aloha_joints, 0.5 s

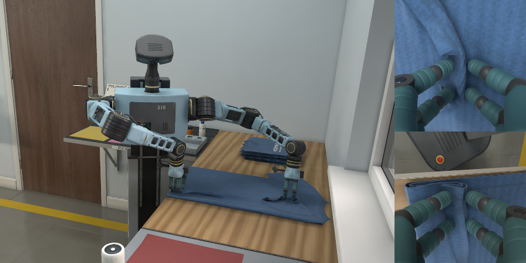R joints 92 -14 -115 111 -91 54 149, 149 118 30, -20 10 -97, -87 44 23, 13, tips 19 -16 131, 19 14 130, -19 14 130, -19 -14 130. L joints 117 122 -125 93 86 -71 -53, 272 603 27, 20 -10 -97, -87 44 -22, 13, tips 19 16 131, 19 -14 130, -19 -14 130, -19 14 130. Torso joints 690. Base. Camera 1684 -106 779, -94 18 -30, 18 98 5
[2.036, 2.134, -2.181, 1.629, 1.493, -1.239, -0.918, 0.12, 0.019, 0.016, 0.131, 0.019, -0.014, 0.130, -0.019, -0.014, 0.130, -0.019, 0.014, 0.130, 1.603, -0.242, -2.012, 1.932, -1.581, 0.942, 2.596, 0.12, 0.019, -0.016, 0.131, 0.019, 0.014, 0.130, -0.019, 0.014, 0.130, -0.019, -0.014, 0.130, 0.690, 0.000, 0.000, 0.000]

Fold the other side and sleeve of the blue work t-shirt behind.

[2.020, 2.128, -2.169, 1.629, 1.481, -1.259, -0.910, 0.31, 0.019, 0.026, 0.131, 0.019, -0.025, 0.131, -0.019, -0.025, 0.131, -0.019, 0.026, 0.131, 1.592, -0.244, -2.004, 1.932, -1.575, 0.935, 2.595, 0.30, 0.019, -0.025, 0.131, 0.019, 0.025, 0.131, -0.019, 0.025, 0.131, -0.019, -0.026, 0.131, 0.690, 0.000, 0.000, 0.000]
